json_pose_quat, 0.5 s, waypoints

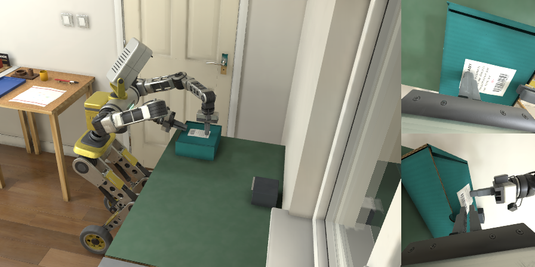R 410 9 108, 97 -1 -25, 25 0 97, 8. L 533 8 97, 2 0 -100, -100 1 -2, 0. Base. Camera 793 -1731 1124, -14 85 -51, 98 19 5
{"right": {"position": [0.410, 0.009, 0.108], "rotation": [0.437, 0.563, 0.555, 0.429], "gripper": 0.008}, "left": {"position": [0.533, 0.008, 0.097], "rotation": [0.008, -0.704, 0.710, -0.008], "gripper": 0.000}, "base": [0.000, 0.000, 0.000]}

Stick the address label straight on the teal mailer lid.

{"right": {"position": [0.392, 0.007, 0.113], "rotation": [0.390, 0.579, 0.593, 0.400]}, "left": {"position": [0.533, 0.008, 0.095], "rotation": [0.007, -0.704, 0.710, -0.007]}}
